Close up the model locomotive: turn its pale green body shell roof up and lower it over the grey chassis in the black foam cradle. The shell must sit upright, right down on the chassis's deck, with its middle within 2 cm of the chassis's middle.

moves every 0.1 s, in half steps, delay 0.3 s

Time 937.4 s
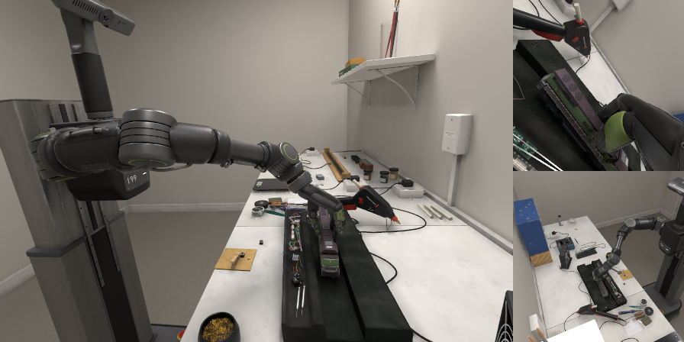C515 R539578388496599483599501486018t516533613i525567613m506566614r489566611l472575599e452509357

R499490501
hold
hold
hold
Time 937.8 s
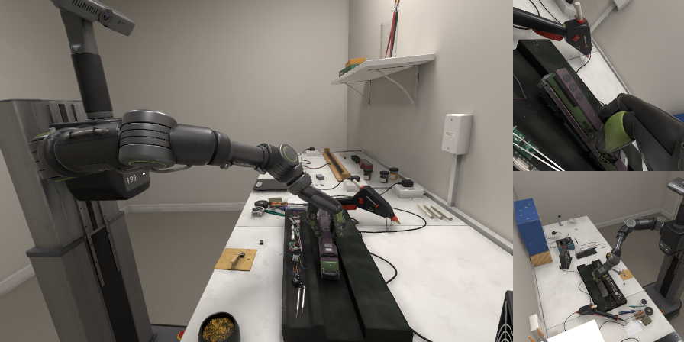C515 R539579389496599484599502486018t516533613i525567613m506566614r489565611l472575599e452510357

R499498501
R499498501
R499496501496500501500
R499494504493500504500
R499494504490500504500
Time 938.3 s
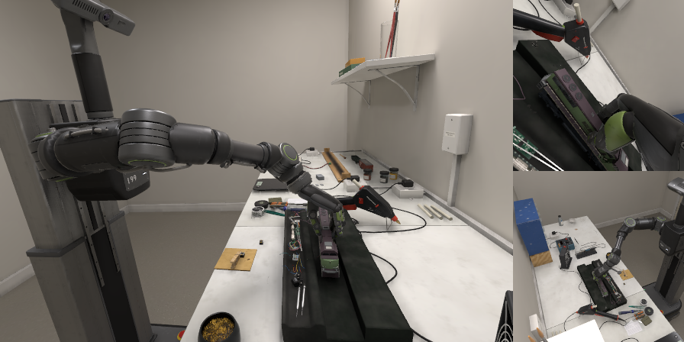C515 R539578388496599483599502486018t516533613i525567613m506566614r489565611l472575599e452509356

R499496504493498504500
R499502501
R500506500500500500500
R497510500
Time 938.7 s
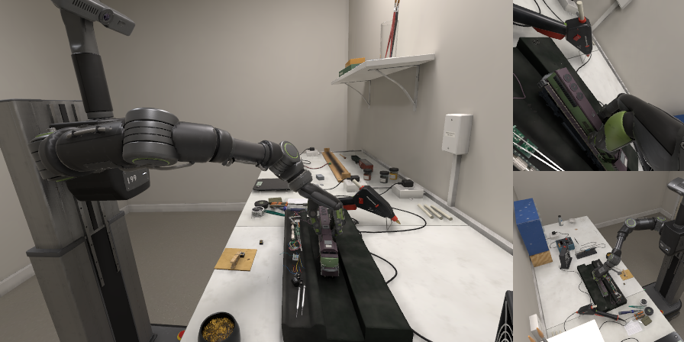C515 R539578389494598479599503486018t516533613i525567613m506566614r489565611l472575599e453509358

R499510501
R499512501
R499514501
R499498501
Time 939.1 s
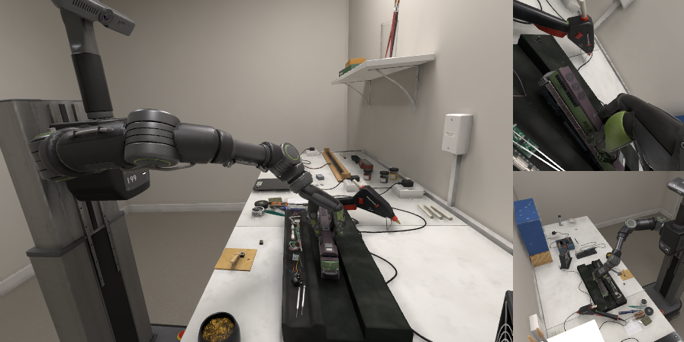C515 R539579389494598479599503486018t516533613i525567613m506566614r489565611l472575599e453510359

hold
hold
hold
hold
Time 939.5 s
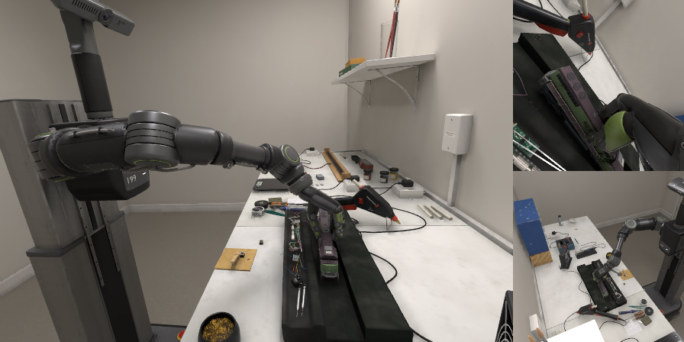C515 R539579389494598479599503486018t516532613i525567613m506566614r489565611l472575599e453510359

hold
hold
R497484500
R497470500
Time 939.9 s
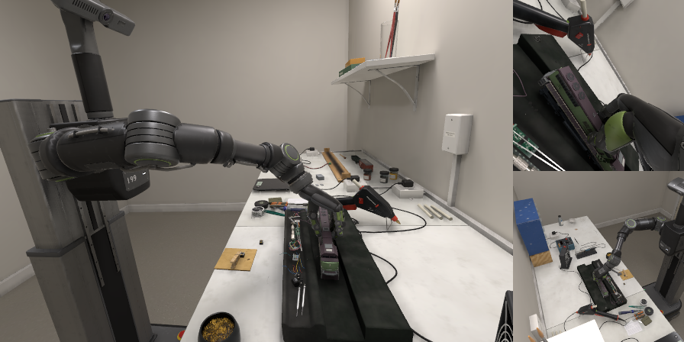C515 R539579389494597479599503486018t516532613i525567613m506566614r489565611l472575599e453510359

R499460501496500501500
R499466504490498501500m501499500
R498480507480496502500
R498496507476496504500
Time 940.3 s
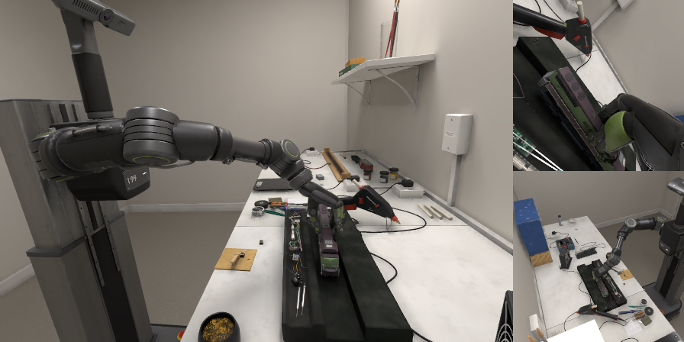C515 R539576388493597478599504486018t516532613i525567613m506566614r489565611l472575599e453509359

R500502506480498502500
hold
hold
hold
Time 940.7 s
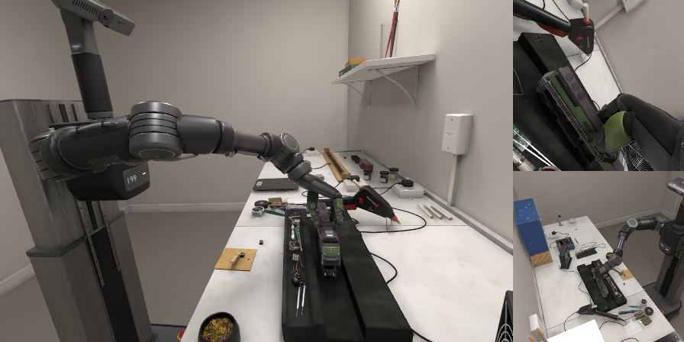C515 R539573389492594466599504488018t516532613i525567613m507567614r489565611l472575599e454507363

hold
R497498503
R497500506501500499500
R499504504
R499508504
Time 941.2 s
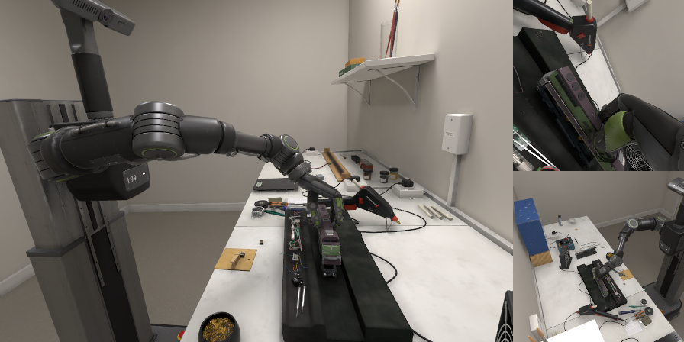C515 R539573389492593464599504487018t516532613i525567613m507567614r489565611l472575599e454507364

R500508503
R499506501500504500500
R499504501
R497504500501502499500
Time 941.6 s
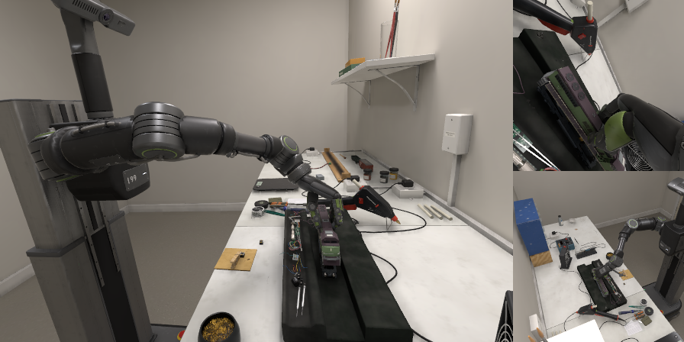C515 R539574389493593465599503487018t516532613i525567613m507567614r489565611l472575599e454507364

R497504500504500499500
R499506499507500499500
R499506499507500499500
R499508501507500499500
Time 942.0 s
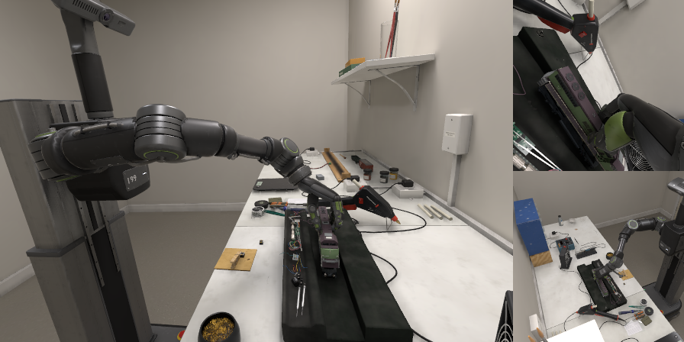C515 R539575390492594466599503486018t516532613i525567613m507567614r489565611l472575599e455508365

R499508501
R497508500503500500500
R497508500501500499500
R497510500
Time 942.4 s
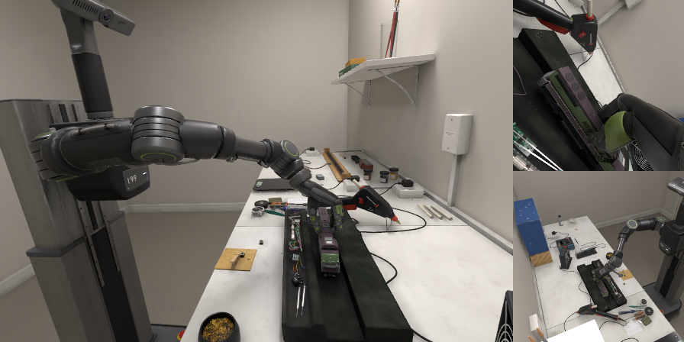C515 R539577389493595470599503486018t516532613i525567613m507567614r489565611l472575599e454509363

R499510501
R499510501
R497510503
R499508501
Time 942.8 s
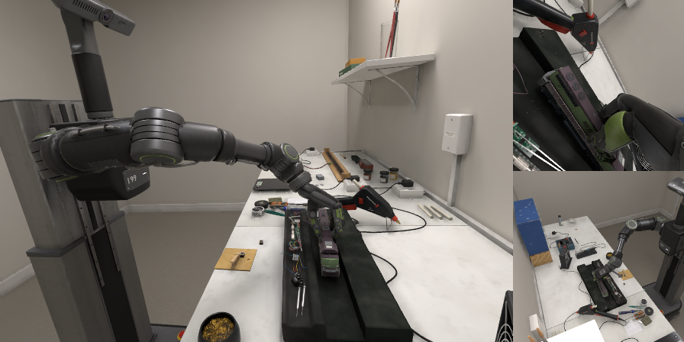C515 R539579389493596471599503486018t516532613i525567613m507567614r489565611l472575599e454510362

R499506501
R499506501
hold
hold
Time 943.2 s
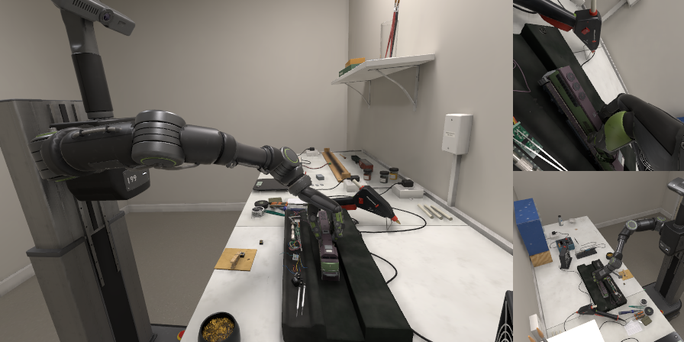C515 R539581389493596471599503486018t516532613i525567613m507567614r489566611l472575599e454511363

Rt502508498i499496499
hold
hold
Rt501506499i500497500
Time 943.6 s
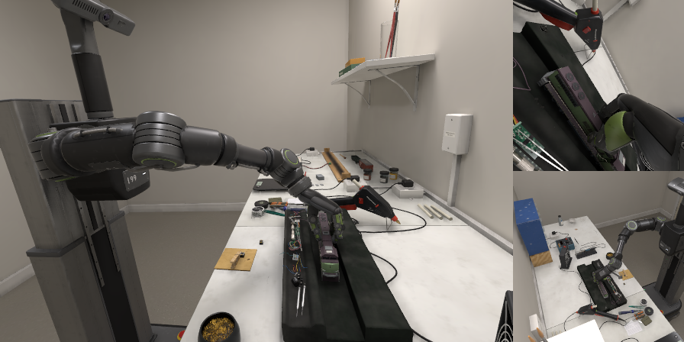C515 R539582389493596471599503486018t516532613i525567613m507567614r489565611l472575599e455511363

Rt500502500i500499500m500499500r500499500
Rt500499500i500501500m500501500r500501500
Rt500499500m500502500r500502500l500502500
Rt500498500i500502500m500503500r500503500l500503500
Rt500497500i500503501m500503500r500503500l500503499
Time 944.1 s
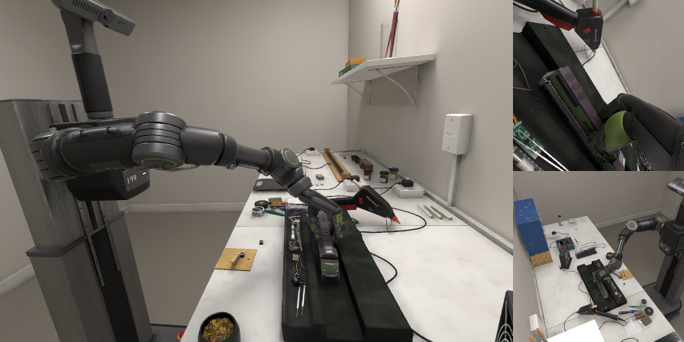C515 R539582389493596471599503486019t516532614i525567613m507567614r489566611l472575599e455511363

Rt500495500i500506501m500505500r500506500l500504499
Ri500507501r500506500l500502500
Ri500506500l501498500
Ri500502500m500502500
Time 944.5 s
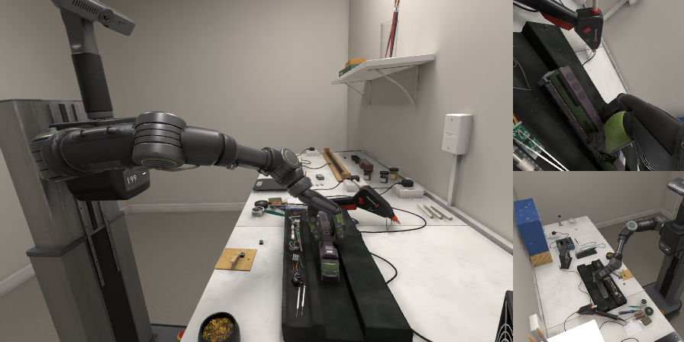C515 R539582389493596471599503486024t516530614i525570614m507570614r489569611l472577598e455511363

R499496501t500499500m500502500r500502500l500498500
R496482501t500496500i500504500m500505500r500504500l500501500
R494466503r500504500
R491452503
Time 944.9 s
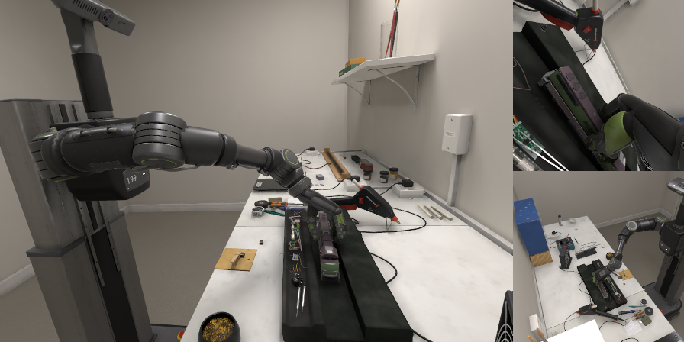C515 R539583389493596471599503486031t516526614i525574614m507574614r489574611l472576598e455511363

R489450503i500501500m500501500l500501500
R489456503501500496500t500494500i500506500m500505500r500506500l500506499
R486464503503500492500t500493500i500507500m500506500r500507500l500507498
R483470503505500482500
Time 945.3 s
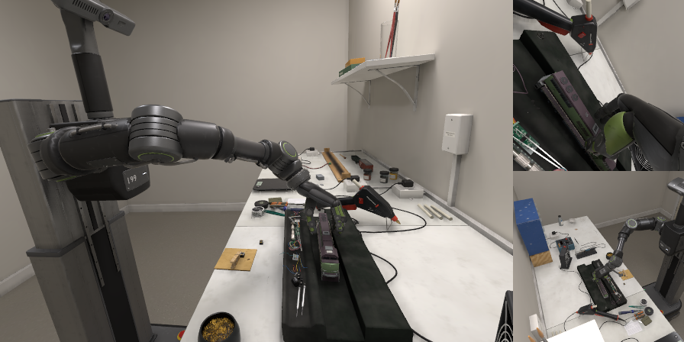C515 R538576389494596471599502486039t516523614i525577614m507578614r489578611l472577598e454508362

R477470502506498472500l500503499
R472470505506498466500
R467468506508498465500e473484451
R467466506509498466500
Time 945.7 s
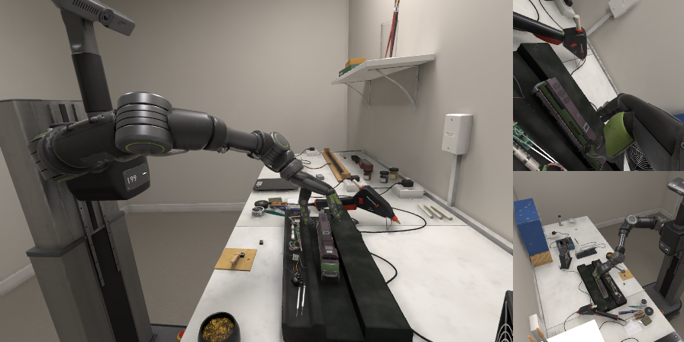C515 R535569390502596474599494486050t516517614i525583614m507584614r489584611l472582597e451503357

R469466505509498466500
R469468505508498465500
R467470506506500466500
R467470506508500468500
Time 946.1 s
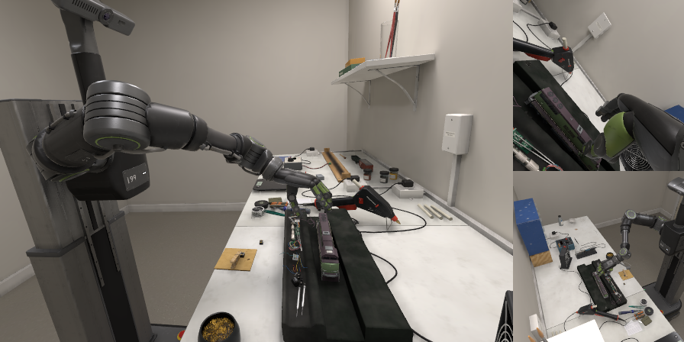C515 R530563391525595479595472487052t516516614i525584613m507584614r489585611l472583597e446499348

R469470505508498468500
R470470507508498468500
R473472507508498470500
R484482504505500482500
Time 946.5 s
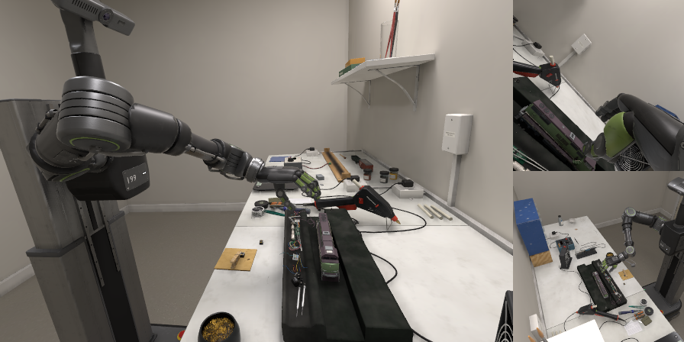C515 R525557392546587484586452485052t516516614i525584613m507584614r489585611l472583597e442498342

R494494503
hold
hold
hold
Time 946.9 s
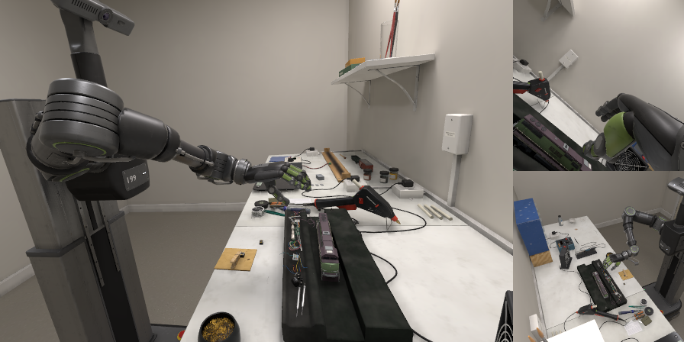C515 R521552392560579488577439484052t516516614i525584613m507584614r489585611l472583597e439499339

hold
hold
hold
hold
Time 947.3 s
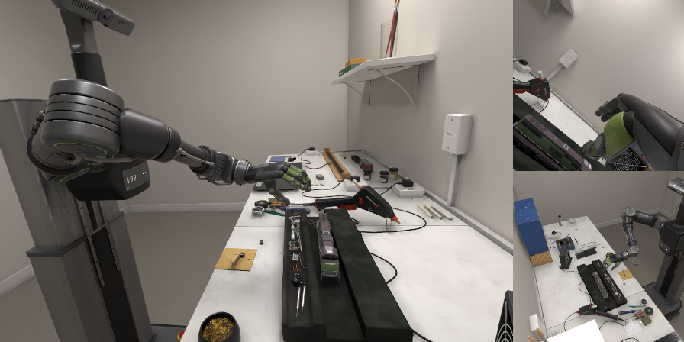C515 R521553392560579488578439484052t516516614i525584613m507584614r489585611l472583597e439499339

hold
hold
hold
hold
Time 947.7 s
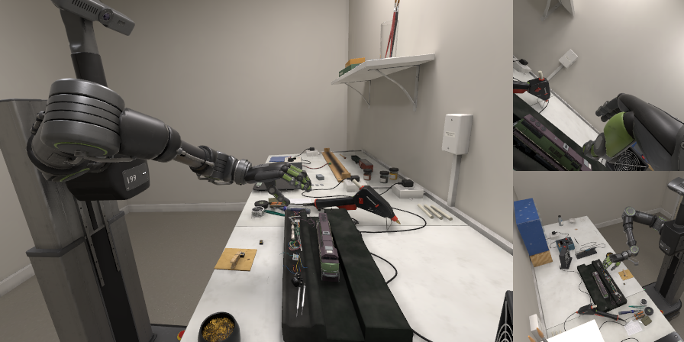C515 R521553392560579488578439484052t516516614i525584613m507584614r489585611l472583597e439499339

done
